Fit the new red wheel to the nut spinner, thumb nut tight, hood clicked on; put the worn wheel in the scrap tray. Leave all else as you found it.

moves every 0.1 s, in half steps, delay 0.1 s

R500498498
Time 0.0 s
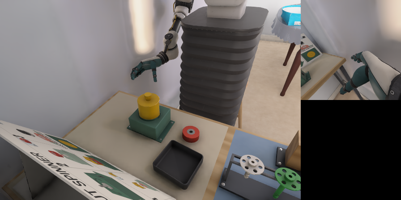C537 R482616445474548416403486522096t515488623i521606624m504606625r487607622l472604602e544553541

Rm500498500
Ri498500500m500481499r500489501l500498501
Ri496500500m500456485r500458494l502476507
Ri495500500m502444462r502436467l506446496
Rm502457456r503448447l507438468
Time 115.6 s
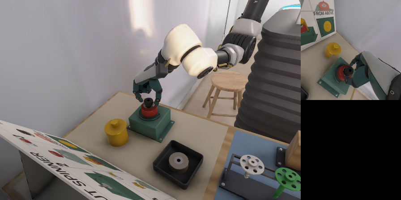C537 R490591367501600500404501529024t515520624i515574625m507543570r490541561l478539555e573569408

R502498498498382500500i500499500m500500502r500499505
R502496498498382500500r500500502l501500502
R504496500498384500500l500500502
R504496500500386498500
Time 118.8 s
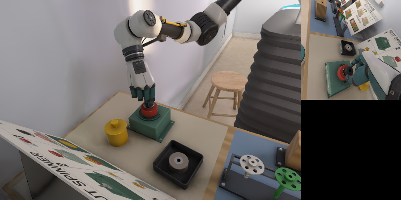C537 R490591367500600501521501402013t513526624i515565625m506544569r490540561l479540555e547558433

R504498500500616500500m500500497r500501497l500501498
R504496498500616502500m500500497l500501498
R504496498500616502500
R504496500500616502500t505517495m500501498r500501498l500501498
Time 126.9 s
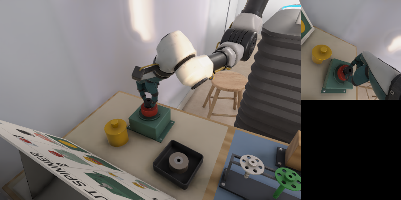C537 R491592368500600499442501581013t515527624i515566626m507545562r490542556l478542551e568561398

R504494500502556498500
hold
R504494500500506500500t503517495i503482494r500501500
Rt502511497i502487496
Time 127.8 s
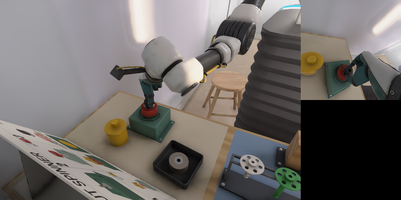C537 R491592368500600500471500596015t515526624i515567626m507545562r490543556l478542551e562552392

R504496500500432500500t500494500i500507500m500500502r500499501l500499501
R502498500500408500500t500495500m500499506r500500504
R502498500500392500500t500497500m500499509r500499503l501498505
R502496502500384502500i500500499m500499507r500499507l501499503
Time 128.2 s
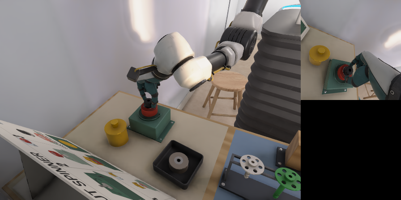C537 R491592367501600499434501575023t515521624i515573626m507544565r490542557l478541551e568561398

R502496502500382502500m499500506l501499506
R502496500500380500500t500501500
R502496498500382500500r500500502l500499504
R502496498498382500500m500500501r500500502l500500502
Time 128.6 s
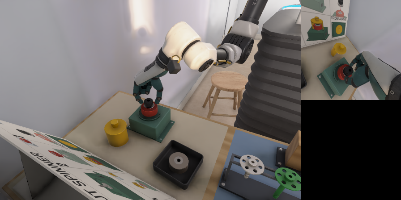C537 R491592368501600501400501502023t515520624i515573625m506543573r490541564l479540557e573571414

R502498498498382500500
R502496500498386500500
R504496500498386498500
R504496500500388498500
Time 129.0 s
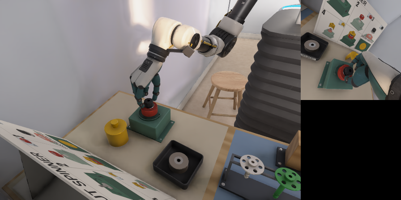C537 R490592367500600501431501428022t515521624i515573625m506543574r490541566l478540559e564571433

R502496498500388498500
R502496498498388498500
R502496500498386496500
R502494500500388498500
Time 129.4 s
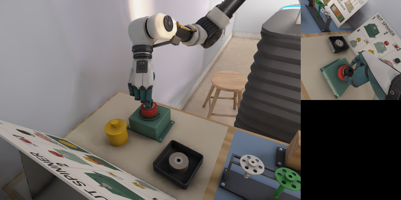C537 R491592367499600501502501400022t515521624i515573625m506543574r490541566l478540559e550561436

R504494500500392498500
R504494500500402498500
R506494500500416498500
R506494500500444498500
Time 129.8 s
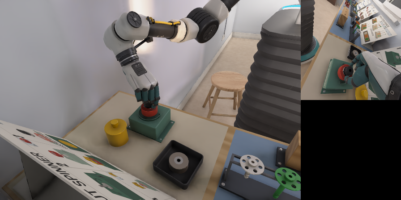C537 R490592367499600500570501428022t515521624i515573625m506543574r490541566l478540559e541548418

R506494502
hold
hold
hold
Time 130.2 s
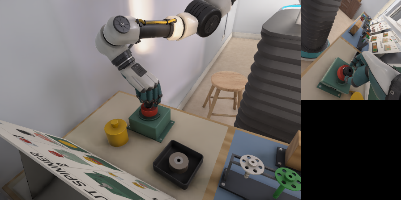C537 R491592367500600500585500448022t515521624i515573625m506543574r490541566l478540559e539541410

Rt500505500i500496500
R504496500500502500500
R504496500500504500500t500505500
R504496502500506500500t500499500i500496500
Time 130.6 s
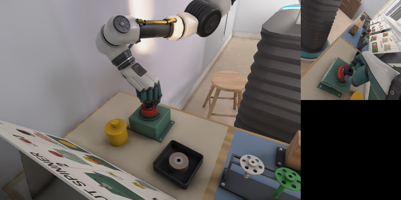C537 R491592367500600500585500447018t515524624i515571625m506543574r490541566l478540559e539541410

Rt500499500
R504496502500504502500i500496501
R504496500500508502500i500496500
R504496500500514500500i500495500
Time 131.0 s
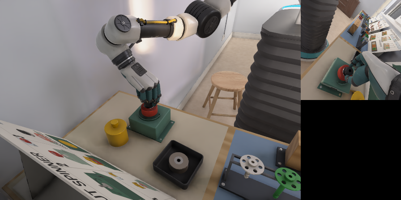C537 R491592367500600500583500445017t515523625i515568625m506543574r490541566l478540559e540542411

R502496500500534500500i500493500
R502498502500558500500t501508498i501493498
R502498502500584500500t501515497i502486496m500500497r500500497l501500498
R502496504500600500500t502521495i503482493
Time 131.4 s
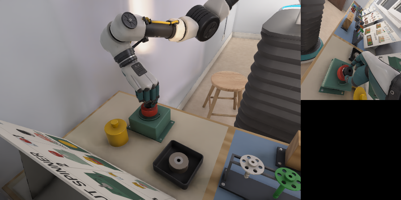C537 R491592367499600500568501427016t514523624i515565626m506543574r490541566l478540559e541549419

R502496502500610500500t503519495m500500497r500500497l501500497
R502496502500612500500i503481493m500500497r500500497
R504496500498614500500i503481494m500500497l500500498
R504496500498616502500t504516496m500500497r500500497l500500498
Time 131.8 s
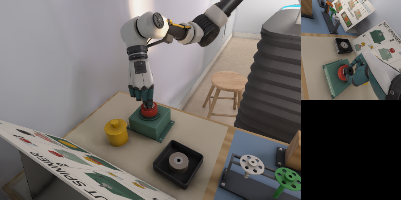C537 R490592367500600501502501400013t513527624i515565626m506544570r490541562l479540557e550561436

R504496500500616502500m500500497r500500497l500500498
R504496500500616502500
R504496502502618502500t505516495i503480493m500500497r500501497l500501498
R504496502502618500500
